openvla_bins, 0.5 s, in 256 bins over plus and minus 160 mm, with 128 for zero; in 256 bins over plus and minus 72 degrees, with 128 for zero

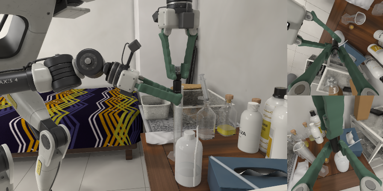R 89 4 566, 93 36 6, -4 25 -97, 21. L 93 -59 548, 2 97 26, 93 -12 35, 19. Camera 412, -2 -97 -26

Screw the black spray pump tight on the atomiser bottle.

128 128 128 128 128 128 0 128 128 128 128 128 127 24
